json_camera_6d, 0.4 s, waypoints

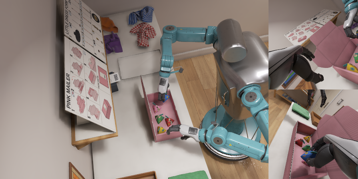R 178 40 1565, 13 58 81, -40 77 -49, 27, tips 16 26 124, 21 71 125, 4 66 125. L 211 226 1322, -44 39 81, 85 46 25, 66, tips 15 -7 125, 21 -87 126, 4 -87 125. Base. Camera 2213, -12 -58 -80
{"right": {"position": [0.178, 0.040, 1.565], "rotation": [0.910, 0.256, -0.327, -0.396, 0.774, -0.495], "gripper": 0.027, "thumb": [0.016, 0.026, 0.124], "index": [0.021, 0.071, 0.125], "middle": [0.004, 0.066, 0.125]}, "left": {"position": [0.211, 0.226, 1.322], "rotation": [0.276, -0.797, 0.537, 0.852, 0.461, 0.247], "gripper": 0.066, "thumb": [0.015, -0.007, 0.125], "index": [0.021, -0.087, 0.126], "middle": [0.004, -0.087, 0.125]}, "base": [0.000, 0.000, 0.000]}

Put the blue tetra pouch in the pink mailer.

{"right": {"position": [0.194, 0.110, 1.593], "rotation": [0.933, 0.207, -0.293, -0.338, 0.784, -0.522], "gripper": 0.011, "thumb": [0.016, 0.032, 0.123], "index": [0.021, 0.069, 0.125], "middle": [0.004, 0.062, 0.123]}, "left": {"position": [0.211, 0.226, 1.321], "rotation": [0.277, -0.798, 0.536, 0.852, 0.462, 0.248], "gripper": 0.066, "thumb": [0.016, -0.006, 0.125], "index": [0.021, -0.088, 0.126], "middle": [0.004, -0.088, 0.125]}, "base": [0.000, 0.000, 0.000]}
